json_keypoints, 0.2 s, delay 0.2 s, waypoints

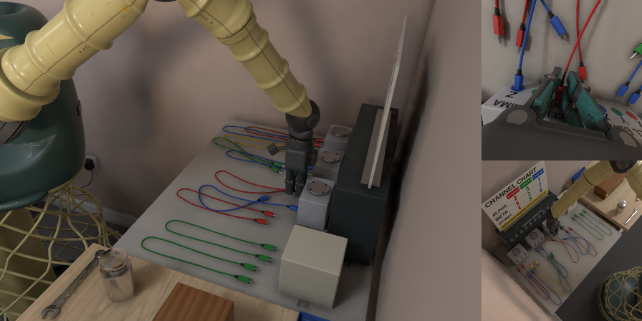R 772 -323 49, 0 0 -100, 60 80 0, 13. Base. Camera 401 -1113 709, 21 81 -55, 97 -26 0
{"arm": {"points": [771.4, -323.4, 168.6, 761.7, -336.2, 48.5, 781.5, -310.0, 48.6]}, "base": [0.0, 0.0, 0.000]}

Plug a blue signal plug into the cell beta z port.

{"arm": {"points": [771.3, -322.9, 169.3, 759.3, -338.7, 49.3, 783.4, -306.8, 49.4]}, "base": [-0.5, 0.0, 0.001]}
